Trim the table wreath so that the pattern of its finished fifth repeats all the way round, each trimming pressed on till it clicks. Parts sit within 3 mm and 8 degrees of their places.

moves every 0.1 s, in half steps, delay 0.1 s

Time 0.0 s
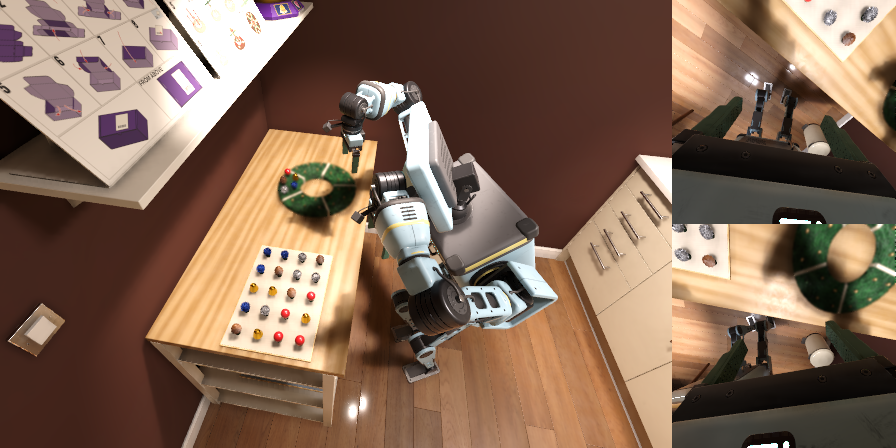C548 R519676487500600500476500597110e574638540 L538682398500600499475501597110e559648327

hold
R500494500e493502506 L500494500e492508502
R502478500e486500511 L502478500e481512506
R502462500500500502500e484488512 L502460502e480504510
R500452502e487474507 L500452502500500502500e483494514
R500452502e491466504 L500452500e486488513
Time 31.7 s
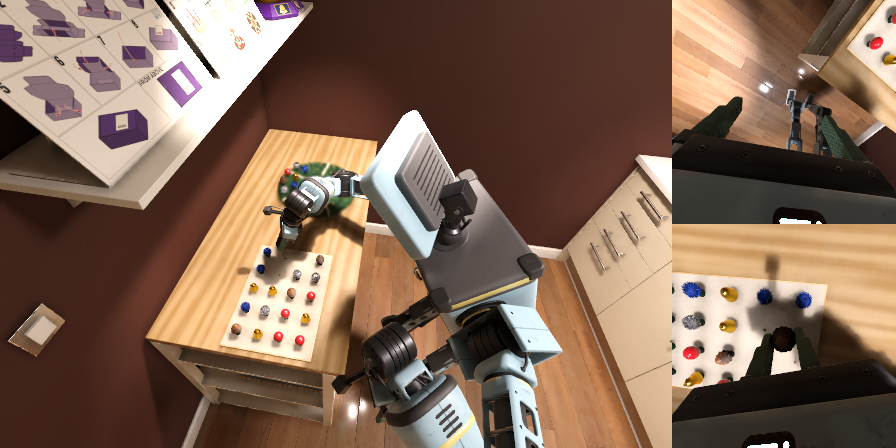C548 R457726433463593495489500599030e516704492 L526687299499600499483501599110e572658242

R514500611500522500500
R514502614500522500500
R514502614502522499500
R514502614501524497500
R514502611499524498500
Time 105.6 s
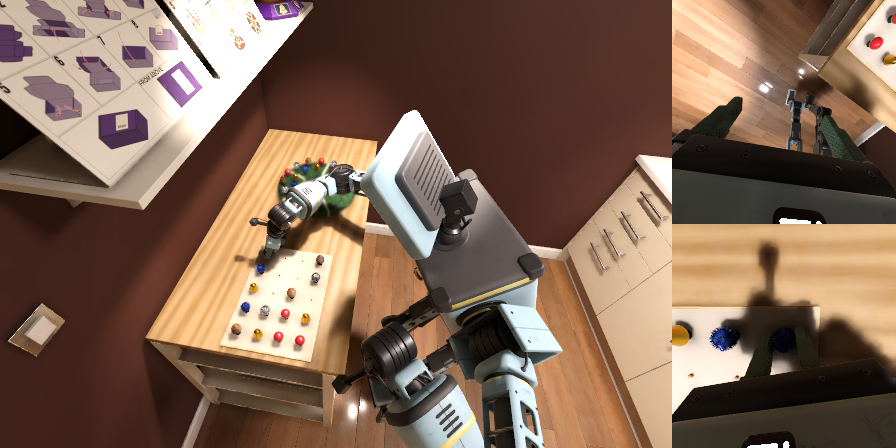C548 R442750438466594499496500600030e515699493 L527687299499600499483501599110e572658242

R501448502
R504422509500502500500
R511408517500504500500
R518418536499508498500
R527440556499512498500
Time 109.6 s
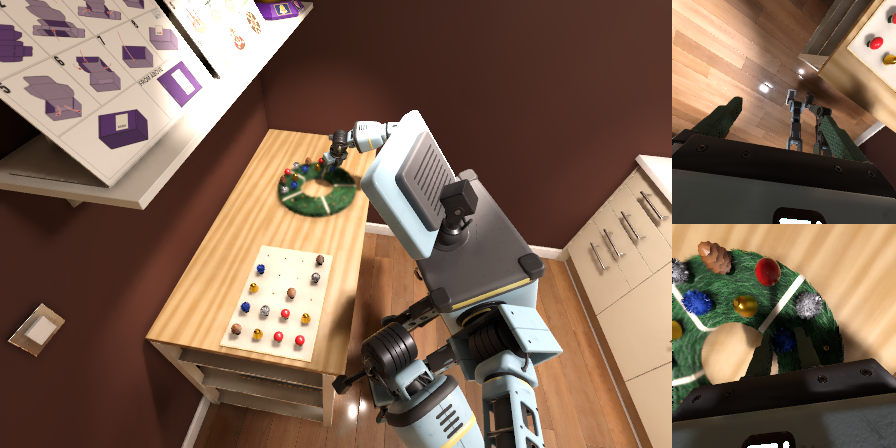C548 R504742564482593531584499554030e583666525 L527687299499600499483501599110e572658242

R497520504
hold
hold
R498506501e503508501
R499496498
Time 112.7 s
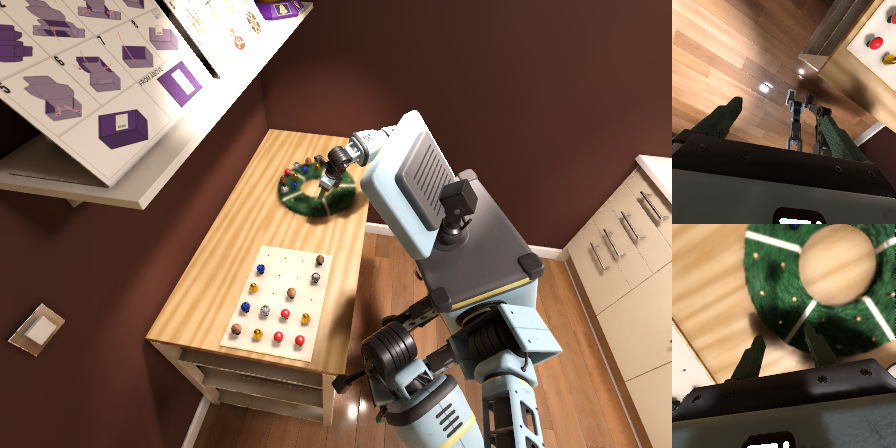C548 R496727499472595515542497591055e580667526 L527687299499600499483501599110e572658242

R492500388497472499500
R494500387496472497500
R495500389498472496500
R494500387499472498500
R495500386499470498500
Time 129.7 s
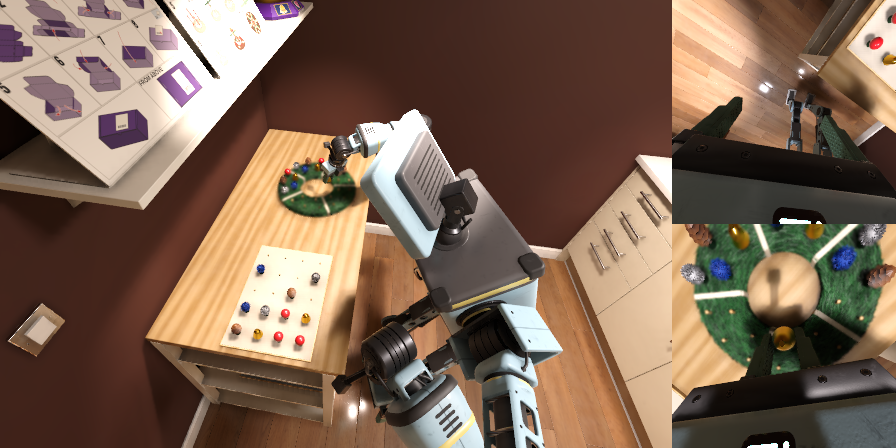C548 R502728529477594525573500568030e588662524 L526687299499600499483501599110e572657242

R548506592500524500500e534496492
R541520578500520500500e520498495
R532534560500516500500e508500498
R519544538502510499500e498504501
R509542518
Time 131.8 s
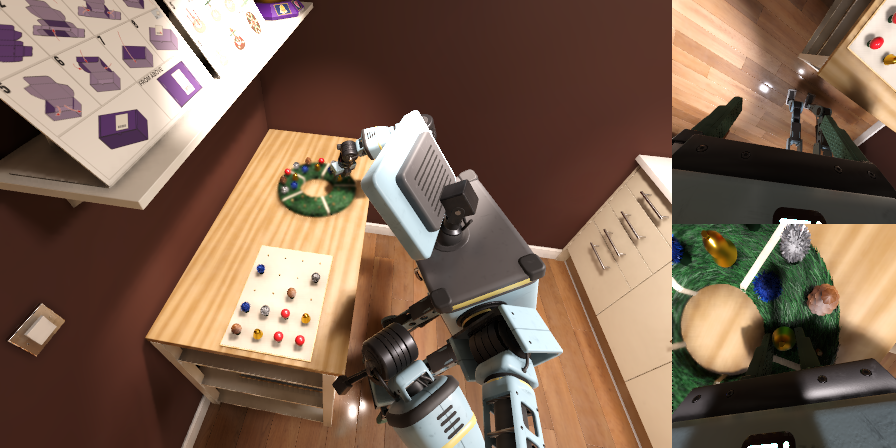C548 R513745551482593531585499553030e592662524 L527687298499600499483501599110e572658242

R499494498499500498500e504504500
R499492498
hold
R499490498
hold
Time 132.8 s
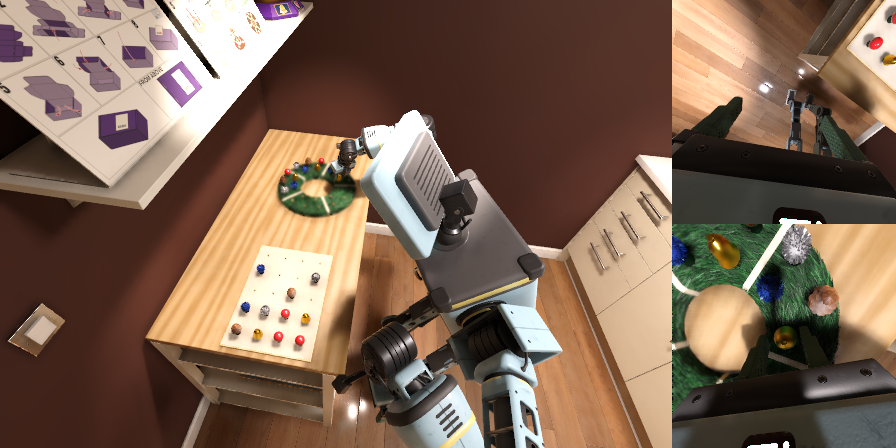C548 R513744551483594530585498553043e592662524 L527687299499600499483501599110e572658242

hold
hold
R500496500
R500474500
R501450497500500500513
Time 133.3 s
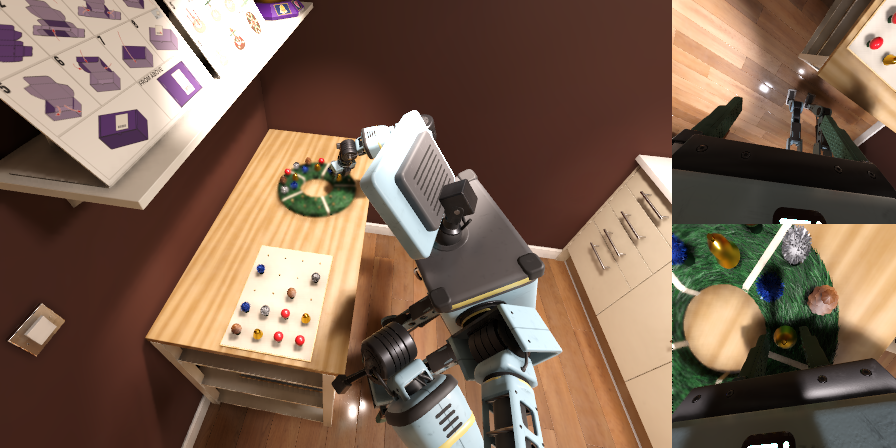C548 R513743551483594531585498553043e592662524 L526687299499600499483501599110e572658242

R498436487500496500500
R492438470500492500500e520494495
R485454443500486500500
R476474420500480500500
R473488404500474500500
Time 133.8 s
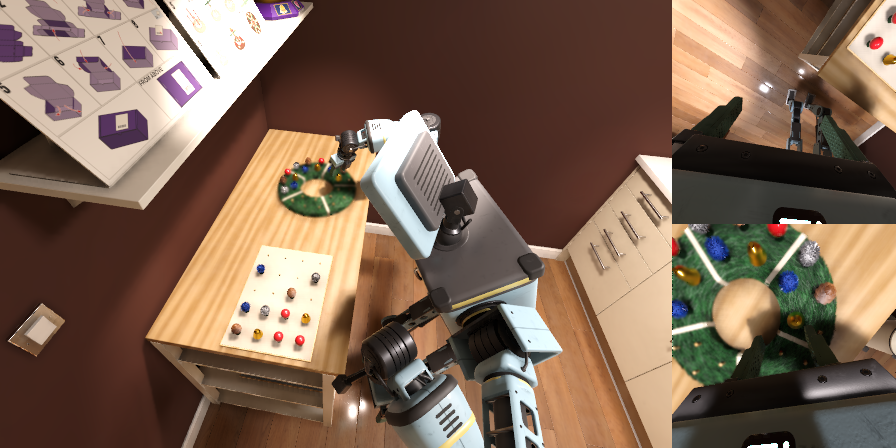C548 R511729541481593530581498559056e596660522 L527687299499600499483501599110e572658242

R470496394499472498500e481508507
R469500392497472499500e471514510
R470500394498472501500e464516509
R471500392500472500500e456520510
R471500392500472500500
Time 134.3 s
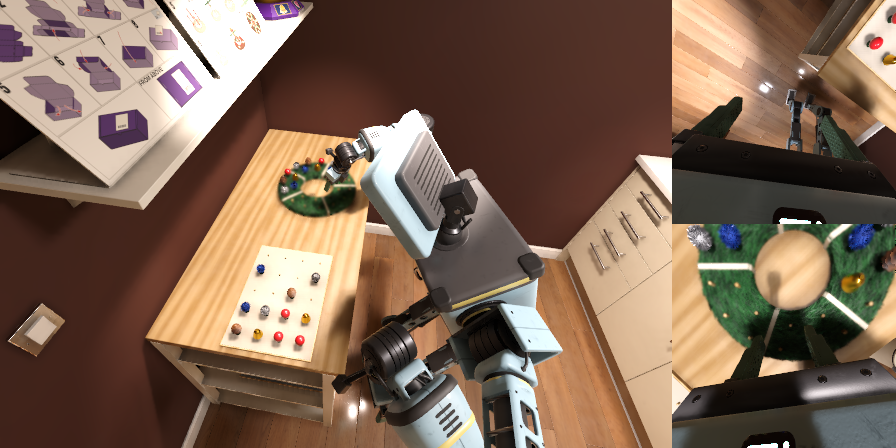C548 R503728513474594523563498578056e590662524 L526687299499600499483501599110e572658242

R469500392500472500500
R470500394500474500500
R469500392500472500500
R469500392498472501500
R469500392500472500500
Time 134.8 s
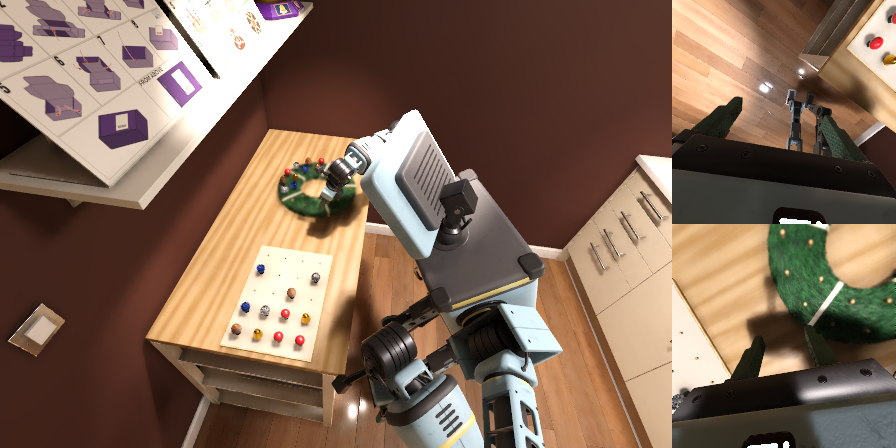C548 R495728484469594516541498591056e572669526 L526687299499600499483501599110e572658242

R471498392499472498500
R471498392499472498500
R469500392500472500500
R469500391500472500500e393546450
R469500392500472500500
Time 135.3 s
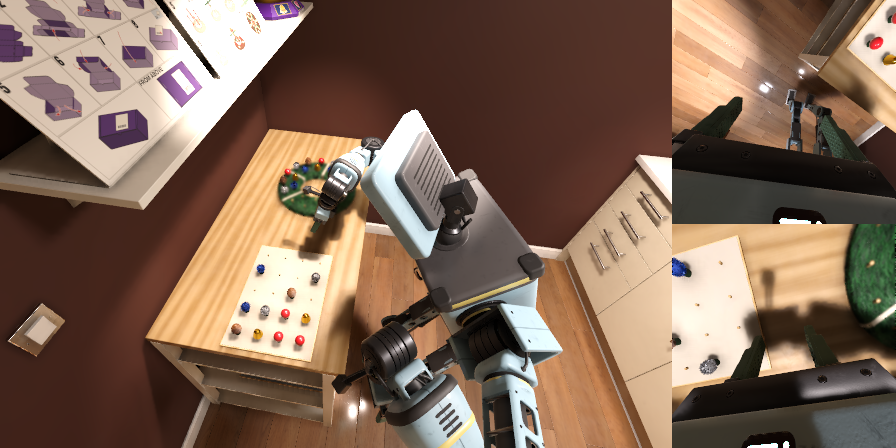C548 R487728454467594507516499599056e544684519 L526687299499600499483501599110e572658242

R469498392500472500500
R471500392498472501500
R471500392498472501500
R471500392500472500500
R471500392500472500500
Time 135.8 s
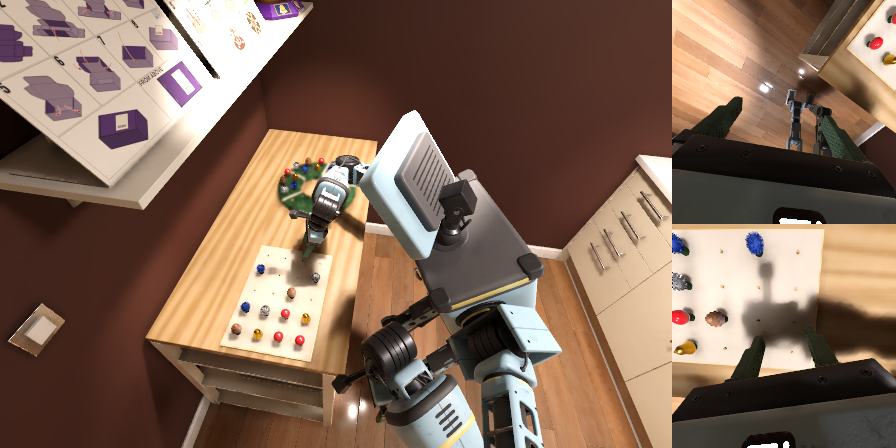C548 R479728425466594497490499599056e519693501 L526687299499600499483501599110e572658242

R471498392498472501500
R471500392498472501500
R471500392500472500500
R472504393500472500500
R473506395498474501500
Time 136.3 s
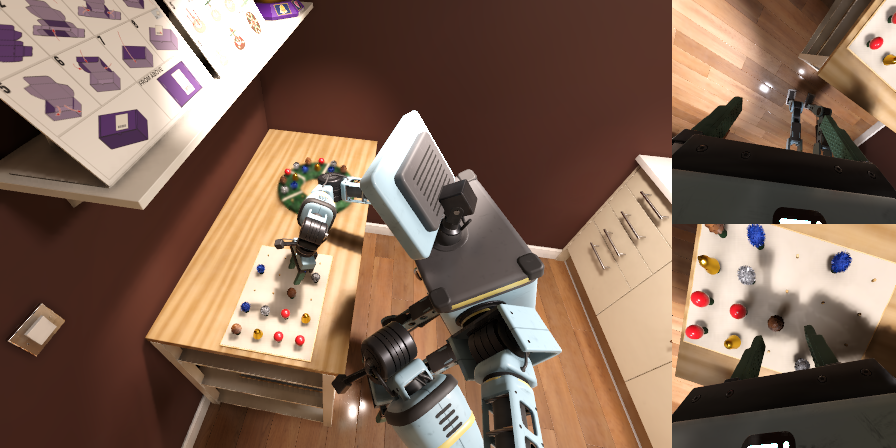C548 R472729395469594489464499593056e503696477 L526687299499600499483501599110e572658242

R473516400498476501500
R476526411498478501500
R484534441498484501500
R491534469498492501500
R495522489
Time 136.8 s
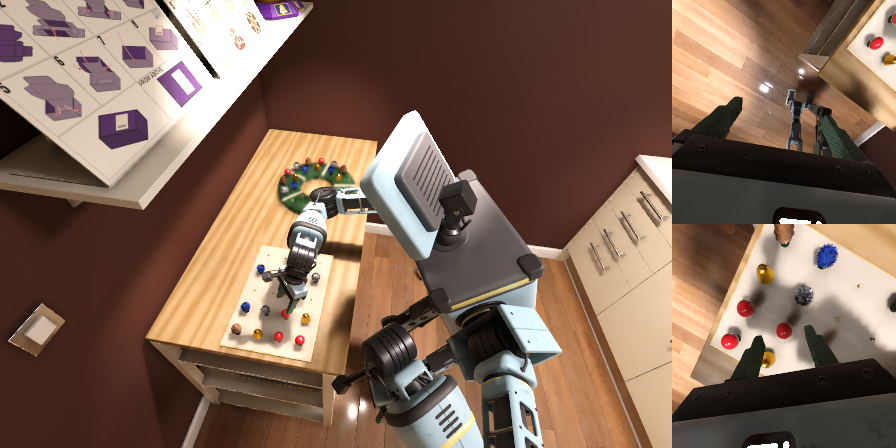C548 R466735373471594482447500585056e498698457 L526687299499600499483501599110e572658242

R499508498500498500500
hold
hold
R501518502
R501536502
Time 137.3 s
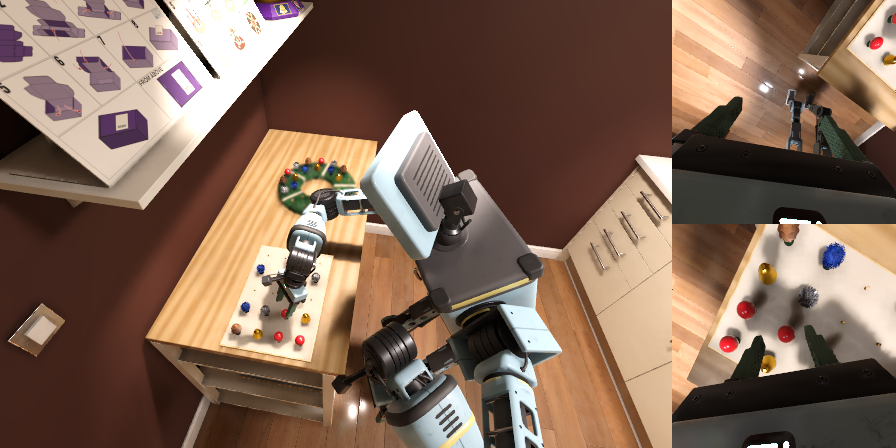C548 R466737372471594482446500584056e498699456 L526687299499600499483501599110e572658242

R498548501
R498548501
R500540500
R500524500500500500460
R500512500500500500460
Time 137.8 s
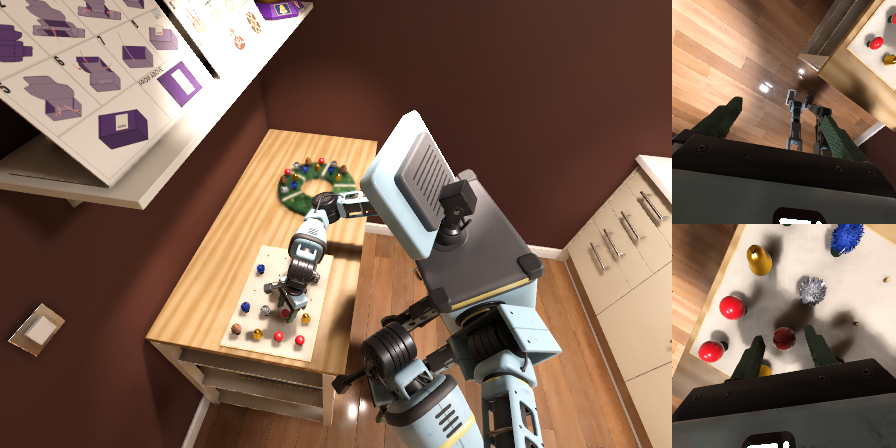C548 R466748373472594482446500584056e499704457 L526687299499600499483501599110e572658242

R500506500500500500460
R500502500500500500464
R500502500
hold
R500498500
R500476500
R501448502
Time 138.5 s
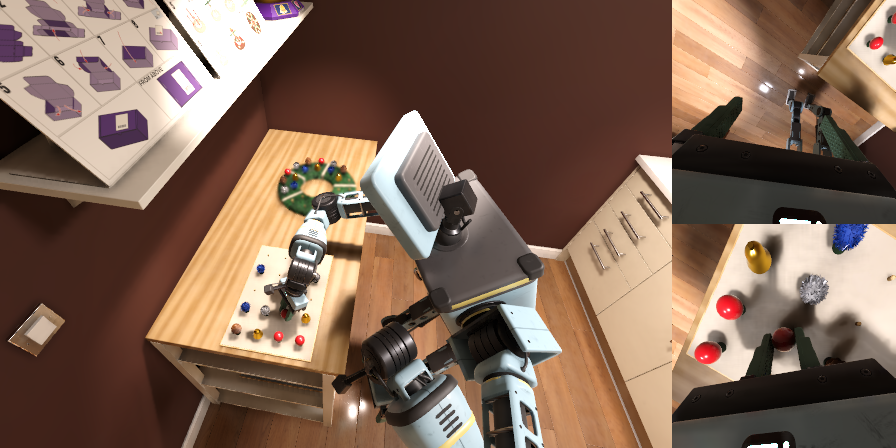C548 R466749373472594482446500584030e500704457 L527687299499600499483501599110e572658242

R504422509500502500500
R505410520500506500500
R510418538500510500500
R515440557500516500500
R522466581500522500500
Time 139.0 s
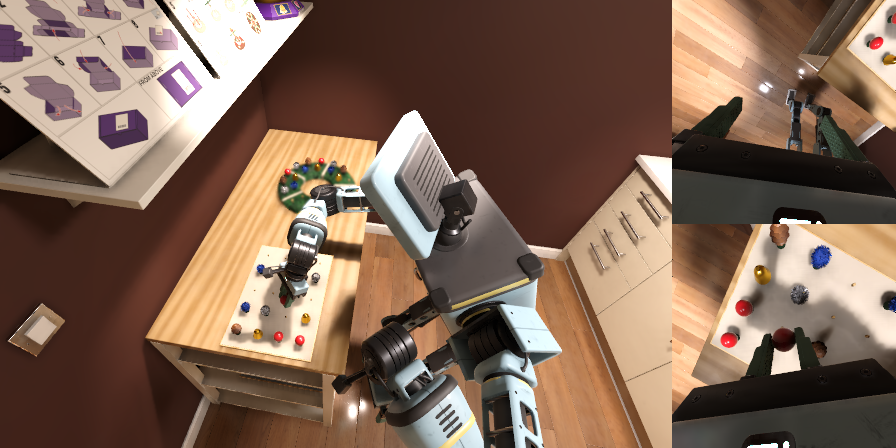C548 R467730377471594483450500587030e498695460 L526687299499600499483501599110e572658242

R525486597500526500500
R527498605500528500500
R529500608502528499500
R529502608502528499500
R530500610499528498500
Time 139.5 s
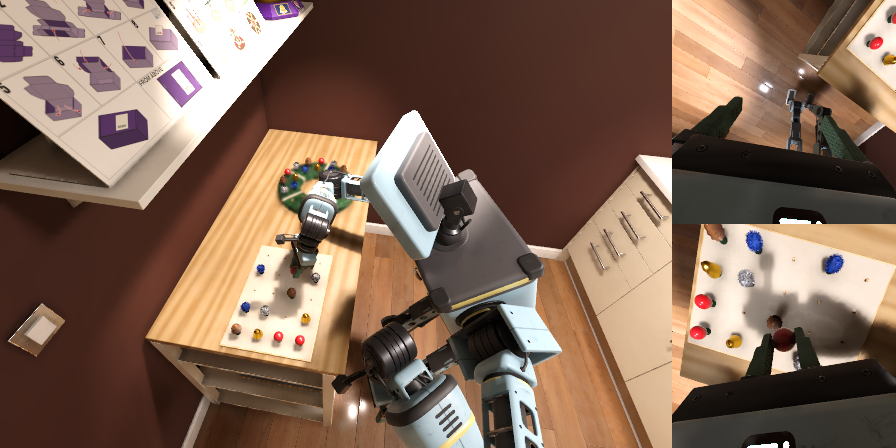C548 R473725403467594490471500596030e505694481 L526687299499600499483501599110e572658242

R531502609499530498500
R531500608500530500500
R532502607500528500500
R532502607500528500500
R533502608502530499500
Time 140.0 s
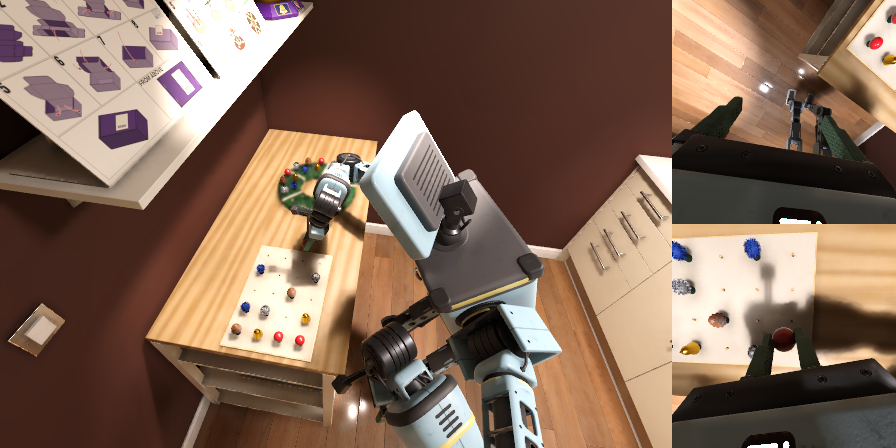C548 R482725432465594499498500600030e522691504 L526687299499600499483501599110e572658242

R533500608501530497500
R535500608499530498500
R536500605500528500500
R537500607500528500500
R539500606500530500500
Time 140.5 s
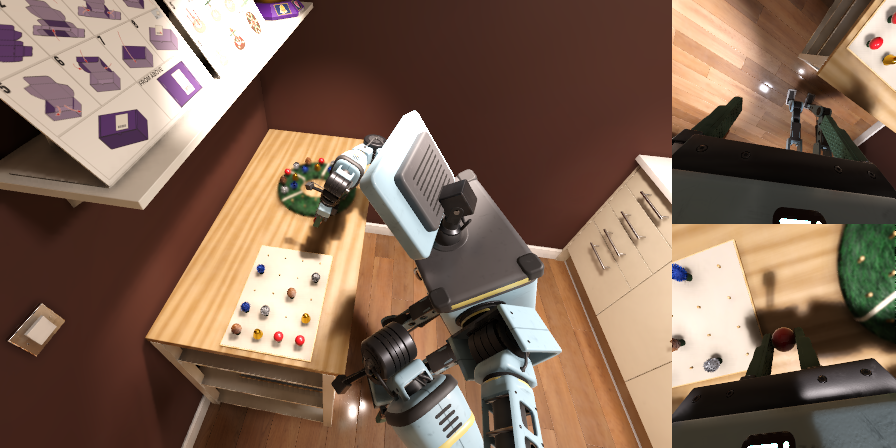C548 R491725461467594509525500597030e550681521 L526687299499600499483501599110e572658242

R539502606500530500500
R539502606500528500500
R539500606499528498500e602454499
R540500605499530498500e595462494
R541500602500530500500e585466487
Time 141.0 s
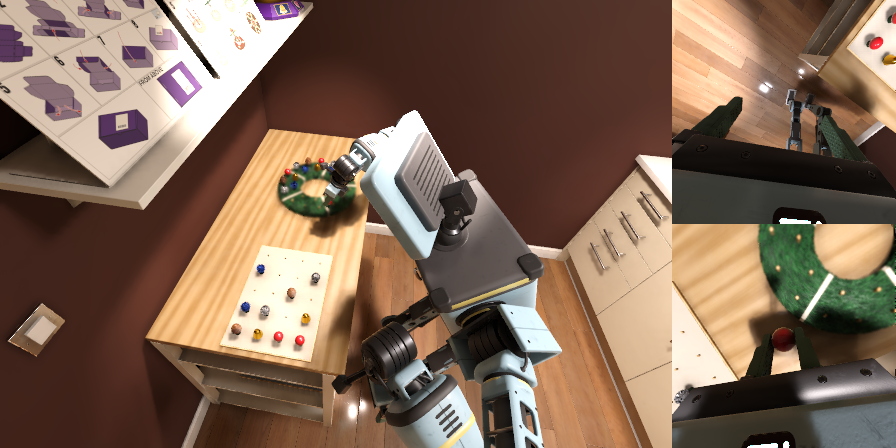C548 R501725490471594517550500587030e580666525 L527687299499600499483501599110e572658242

R544502603500530500500e576470483
R542502604500528500500e569476482
R542500604500528500500e557480481
R543500601500528500500e549486482
R544500603500530500500e539490485
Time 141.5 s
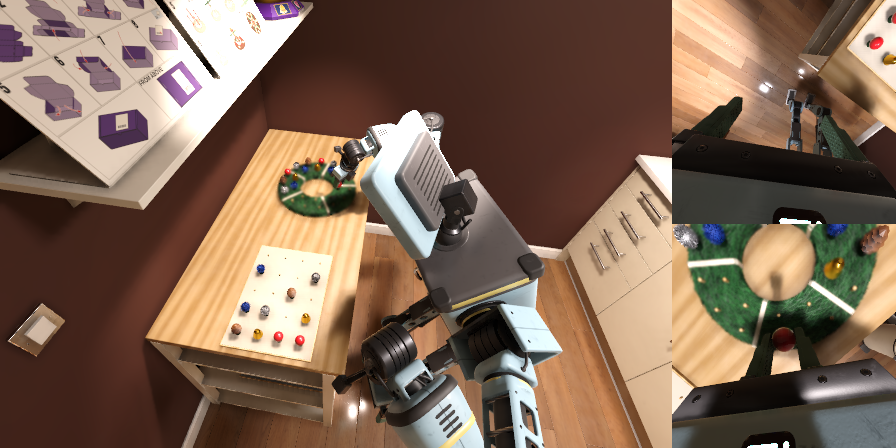C548 R513725518476594524571500570030e599658521 L527687299499600499483501599110e572658242

R544502603500530500500e531492487
R542508600500528500500e522496491
R537522584502524499500e512500497
R527534565502518499500e503506501
R517544539502510499500
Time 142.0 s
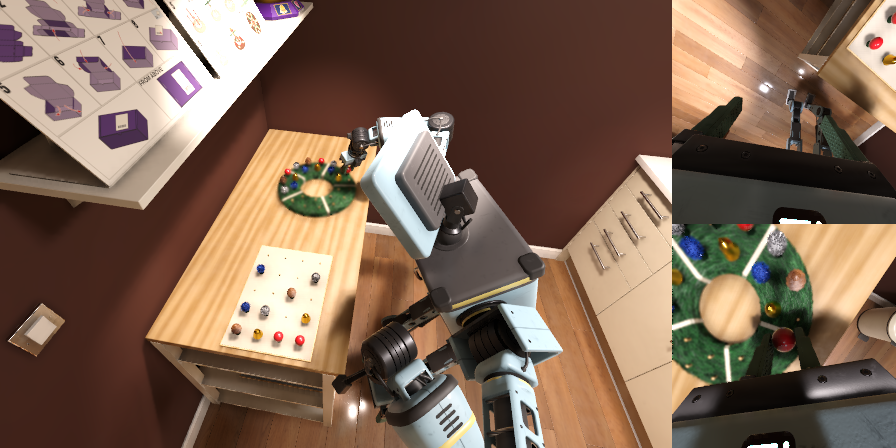C548 R524727545483594529587500549030e607657518 L527687299499600499483501599110e572657242

R507542519500506500500
R503526505
hold
hold
R499500498
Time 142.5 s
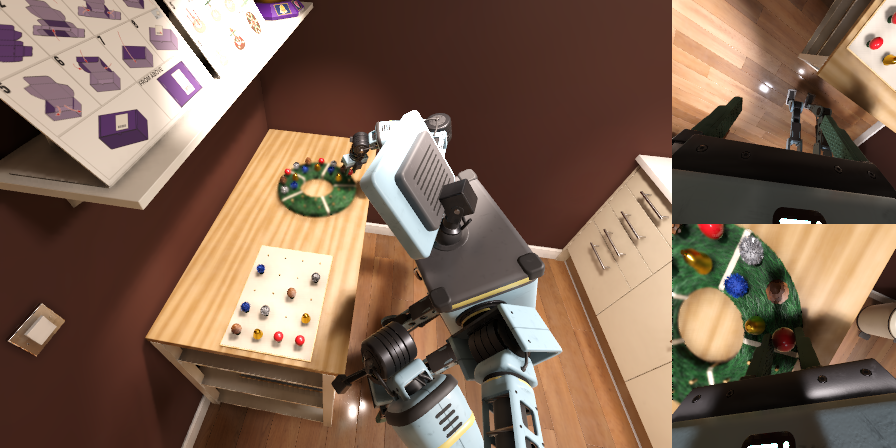C548 R526735551485594530590500544030e606658519 L526687299499600499483501599110e572658242

R500502500
R500512500502500499500
R499524498504500498500
R499526498504500498500
R500522500
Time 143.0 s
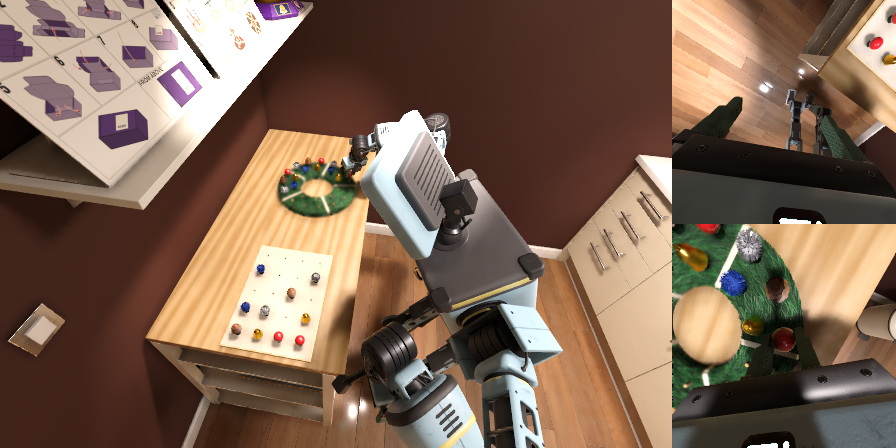C548 R526739550486594532590499545030e605658520 L527687299499600499483501599110e572658242

R498520501
R498522501
R498520501
R498518501e497510504
hold
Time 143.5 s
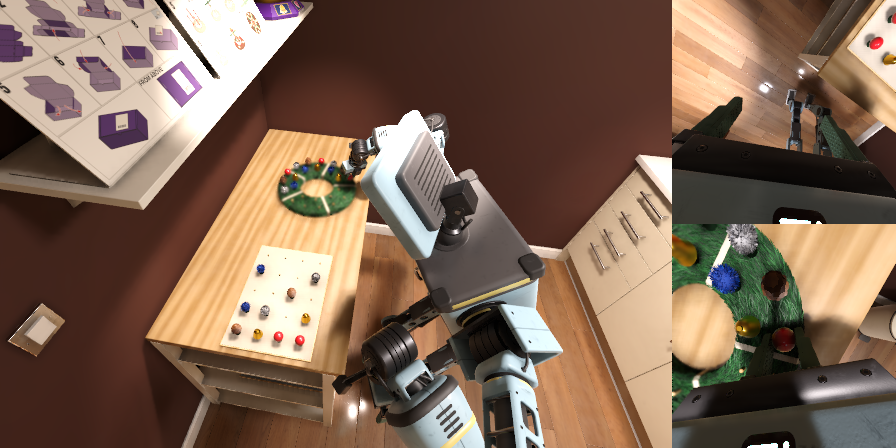C548 R526743550486593533590498544030e603659520 L527687298499600499483501599110e572658242

hold
R498506501
R500496500
R499494498
hold
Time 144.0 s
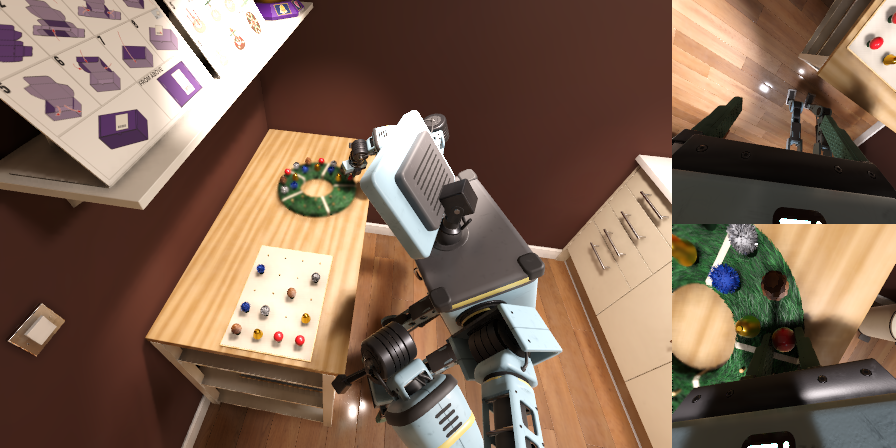C548 R526743550486594532590498544029e603659520 L526687299499600499483501599110e572658242

hold
R499494498501500502513
hold
hold
R500502500
hold
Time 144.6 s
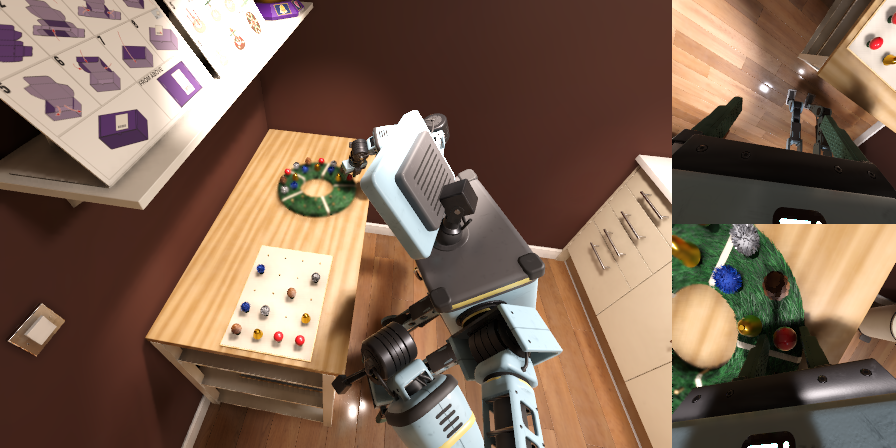C548 R526742550485593533590499544042e603659520 L527687299499600499483501599110e572658242

R500500500
R502494499
R502474499
R499452498500498500513
R495440489500496500500e516494492
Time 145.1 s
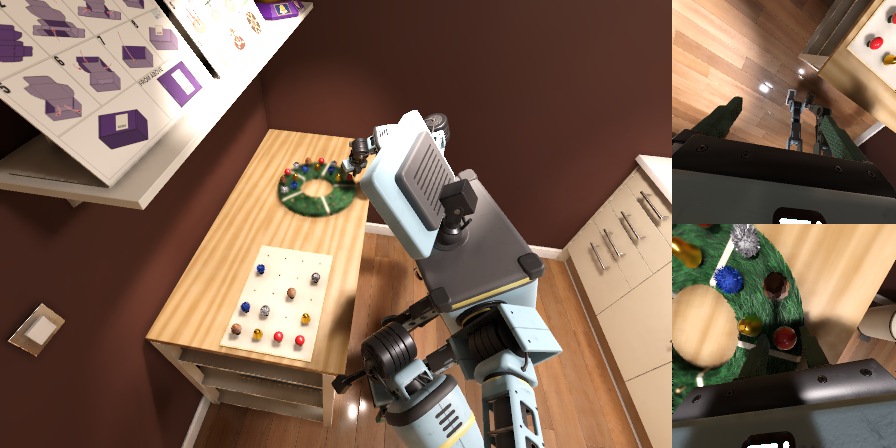C548 R526740550485593533590499544042e604658520 L526687299499600499483501599110e572658242

R486438476499492498500
R470452452499484498500
R456470428500476500500
R448486412500472500500
R446496404500468500500e465512515
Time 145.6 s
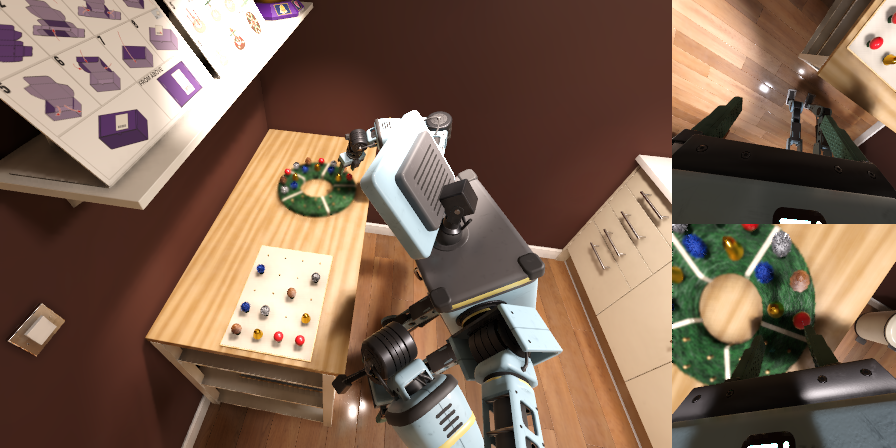C548 R520726540482593531584498555055e605656519 L527687299499600499483501599110e572658242

R445500402500468500500e457518517
R447500401498468501500e452518517
R448500399498468501500e444520517
R452498397500466500500e439522517
R455500395500466500500e431528514
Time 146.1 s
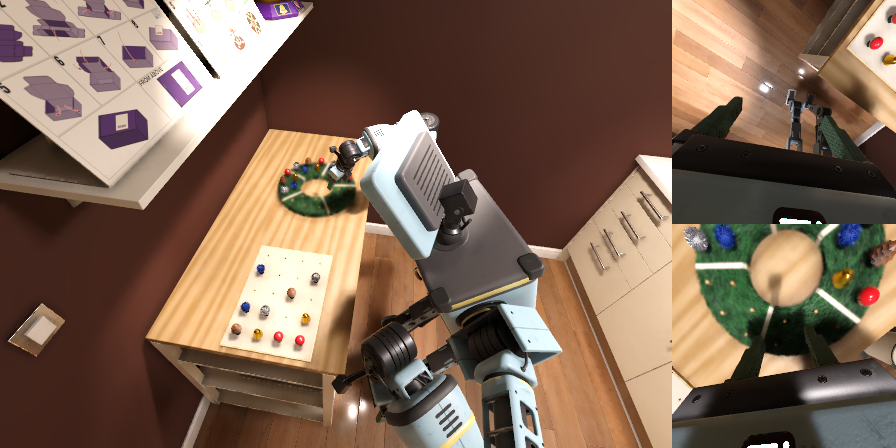C548 R506726513474594523564499577055e592660523 L526687299499600499483501599110e572658242

R460500395500468500500e426534512
R463500393500468500500
R465498392500466500500
R470500390499466498500
R475500390500466500500
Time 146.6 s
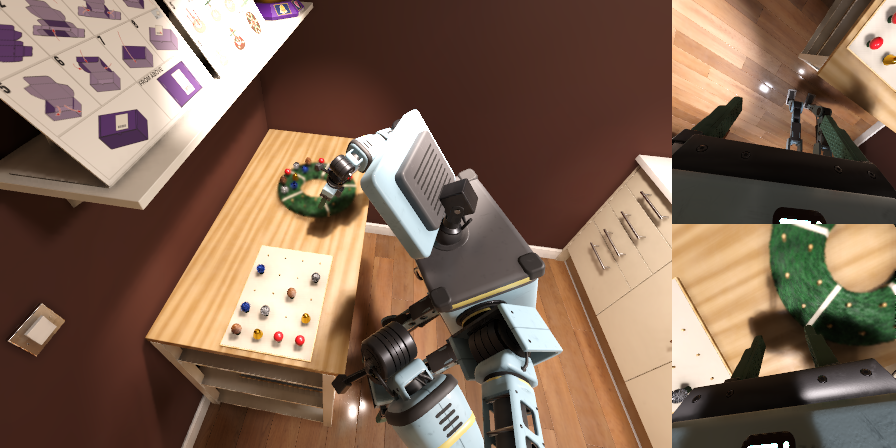C548 R495726484468594514537498593055e572669526 L527687299499600499483501599110e572657242

R479500390498466501500
R483500388498466501500
R486498386500468500500
R491500386500468500500
R493500385500466500500e401540444
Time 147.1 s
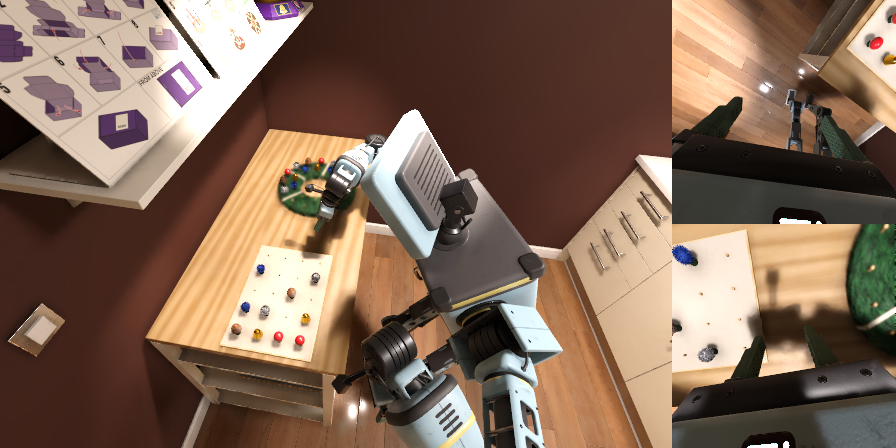C548 R490726454466594503507499600055e545683520 L527687299499600499483501599110e572657242

R496500388500468500500e404532436
R498504387500468500500
R501512388500468500500
R503522396500470500500
R502532410500474500500
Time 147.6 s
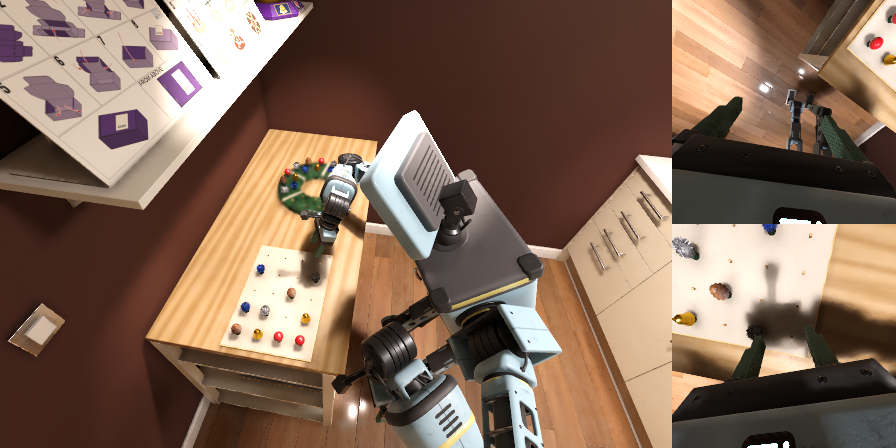C548 R489727423467594493477499597055e520693501 L526687299499600499483501599110e572658242

R501540439498482501500
R500540469498490501500
R501526488
hold
hold
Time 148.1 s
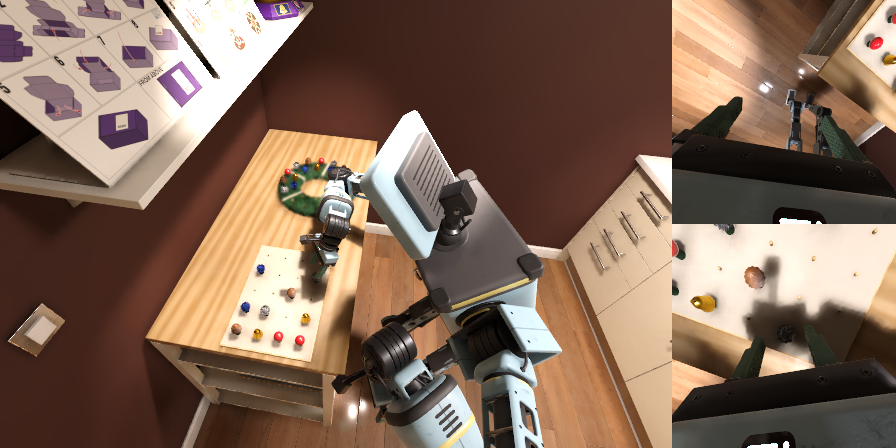C548 R490736409468594488463500593055e513700490 L526687299499600499483501599110e572658242

hold
R501518502
R501538502
R498550501
R498552501
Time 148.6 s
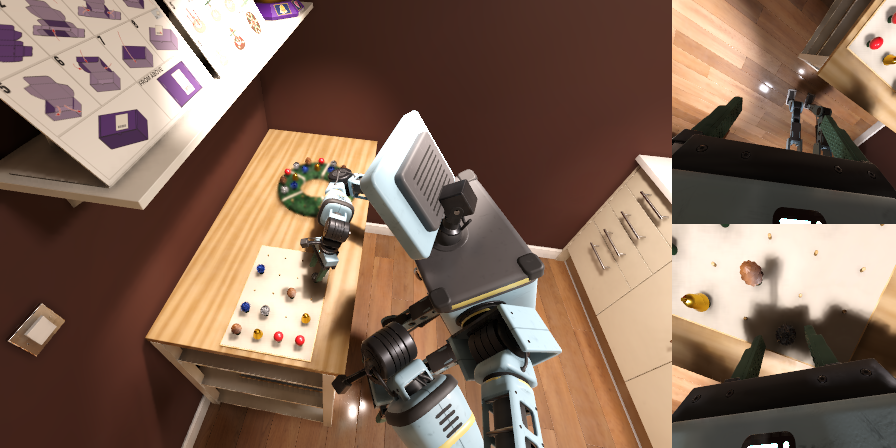C548 R490741409468594488463500593055e514702491 L526687299499600499483501599110e572658242

R500542500
R500526500500500500460
R500512500500500500460
R500504500500500500460
R500502500500500500460
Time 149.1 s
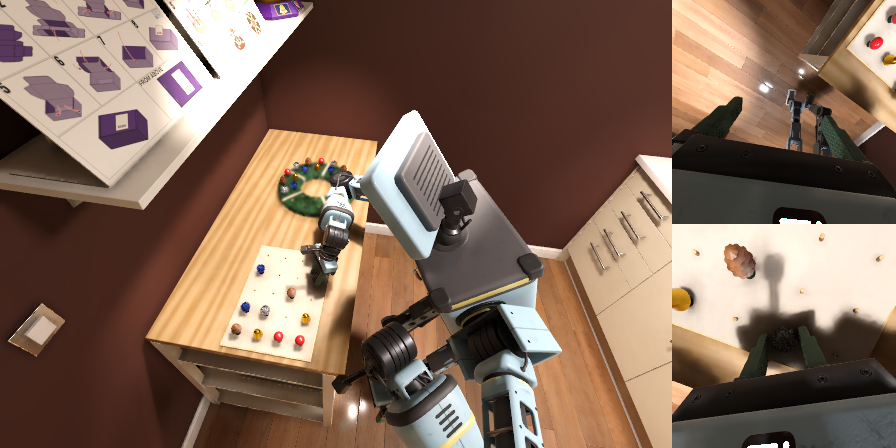C548 R490749409468594488463500593033e516706492 L526687299499600499483501599110e572658242

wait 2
R500498500
R501478502
R501450502
R499426507500502500500
R500416518499506498500
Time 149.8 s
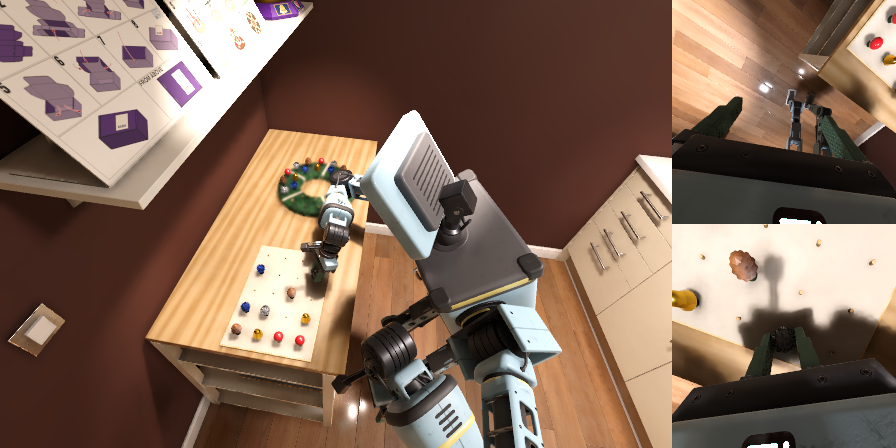C548 R490744409468594487463500593030e515704492 L526687299499600499483501599110e572658242

R501422538499512498500
R501438555500516500500
R498462577500522500500
R498482595500528500500
R500496605500532500500
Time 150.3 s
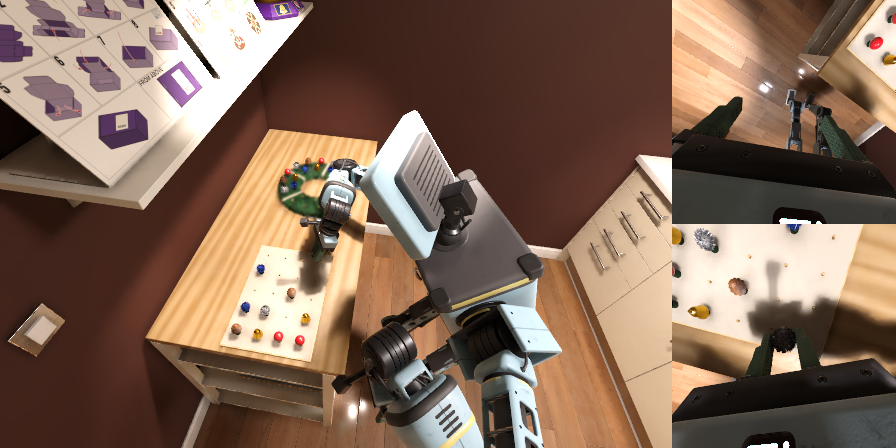C548 R489726421467594491475500597030e519694500 L526687299499600499483501599110e572658242

R502500608500534500500
R506502606500534500500
R508500607500534500500
R511500608500534500500
R515502608499534498500
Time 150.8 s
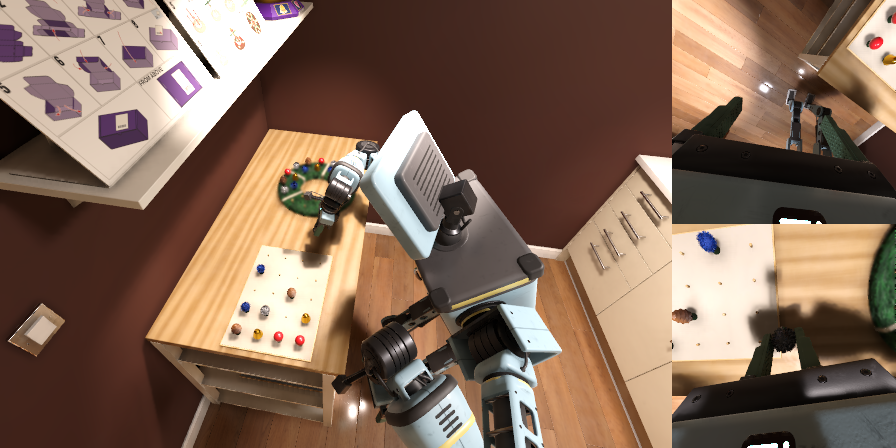C548 R490726450465594502506500600030e542685518 L526687299499600499483501599110e572658242

R521500606500534500500
R525500606500534500500
R531502603500534500500e597448512
R534500601500534500500e594456505
R540500600500534500500
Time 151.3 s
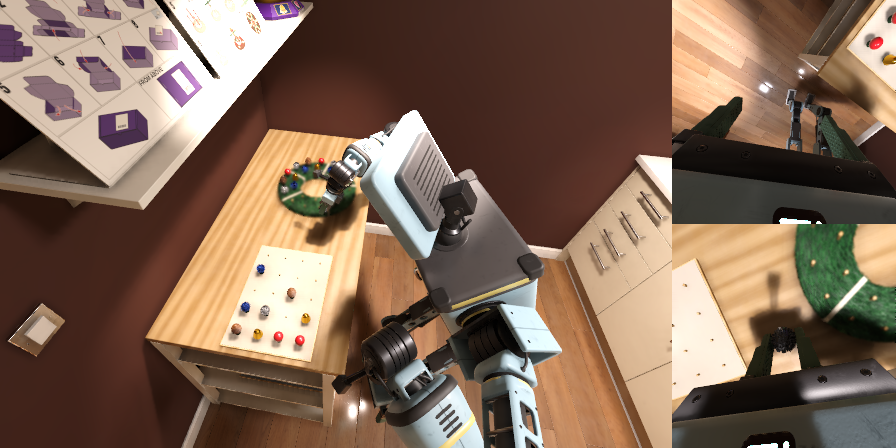C548 R496726479468594512537500593030e569670526 L527687299499600499483501599110e572658242

R544502599499534498500
R548500597499534498500
R551500595500532500500
R555502593500532500500e574476479
R557502593502534499500e565482479
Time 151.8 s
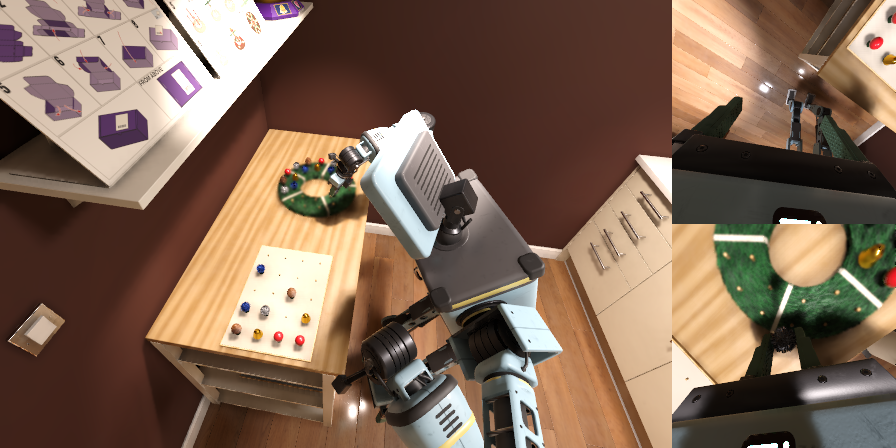C548 R508726506473594521564501577030e593659523 L526687299499600499483501599110e572658242

R558504590502534499500e558484478
R558508585500530500500e554486478
R549522572500526500500
R538534555500520500500
R522542531500512500500
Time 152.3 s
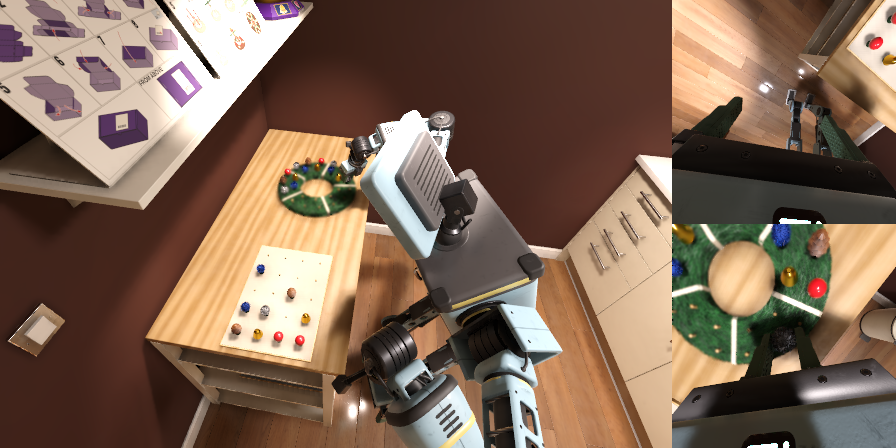C548 R523728529481594528583500556030e608655518 L527687299499600499483501599110e572658242

R510540515500506500500
R503526505
hold
hold
R499500498
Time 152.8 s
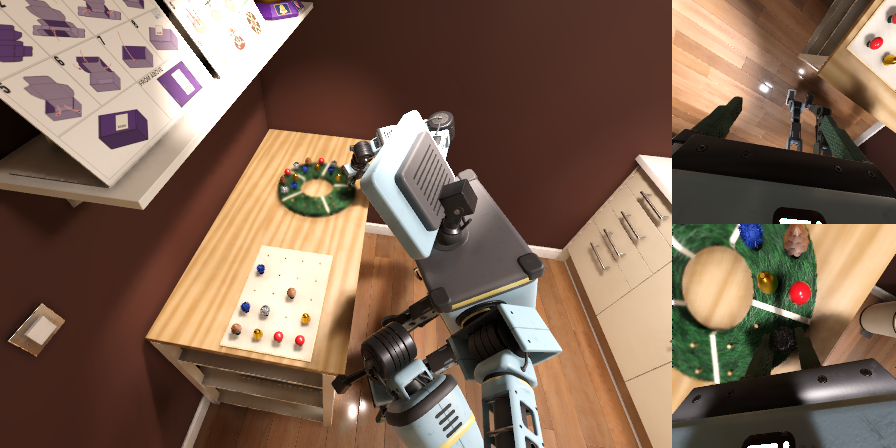C548 R526736534482594529586500551030e607655518 L526687299499600499483501599110e572658242

R499502498
R497512499504500498500
R497524499507500496500
R500526500
R500522500e494512505
R500522500
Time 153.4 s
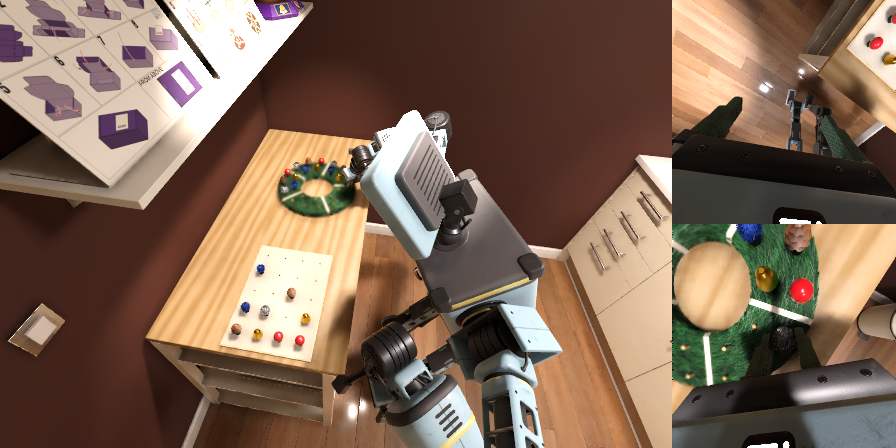C548 R526740534484593532586497551030e605656519 L526687299499600499483501599110e572658242

R498522501
R499520503
R499516503
R497518504
R497516504
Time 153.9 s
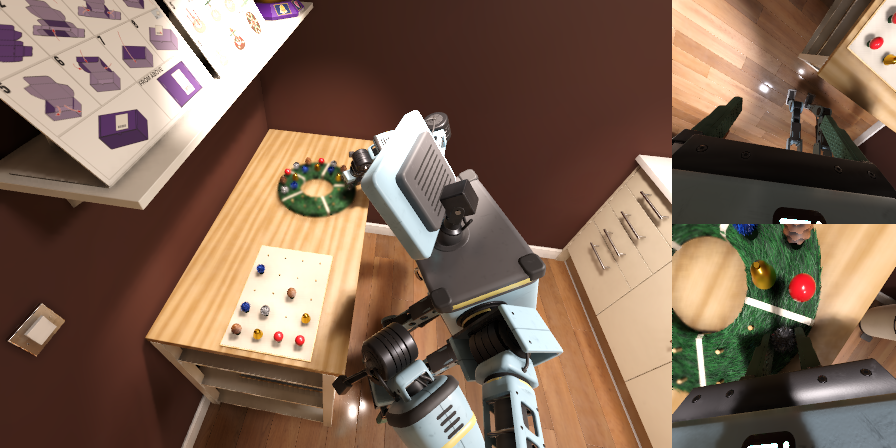C548 R526743534483593532586498551030e604658520 L527687298499600499483501599110e572658242

R498506501
R500496500
R499494498
hold
hold
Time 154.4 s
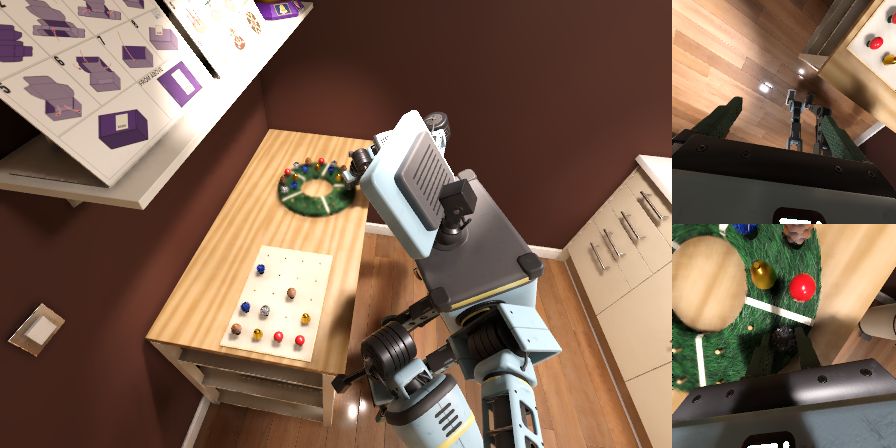C548 R526743534484593532586498551030e604657520 L526687299499600499483501599110e572658242

hold
R499494498502500499513
hold
R502498499499500498500
hold
hold
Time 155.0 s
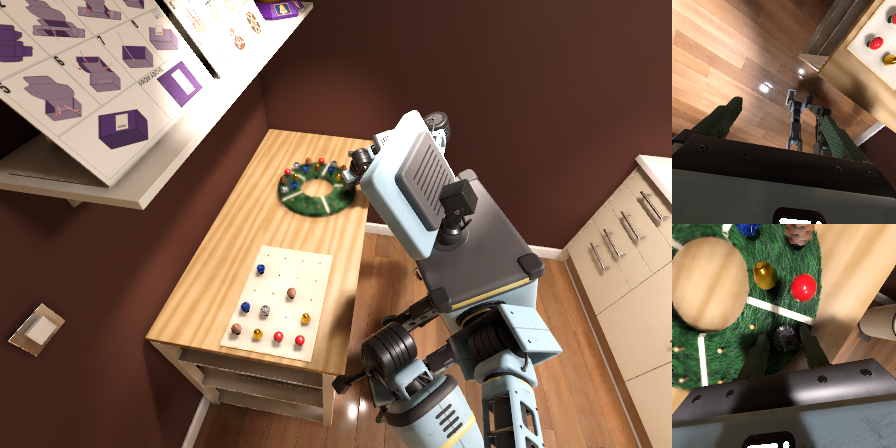C548 R526742533484593532586497551043e604657520 L526687299499600499483501599110e572658242

hold
R500496500
R500476500
R499452498500500500513e518492491
R495438489500498500500e518492491
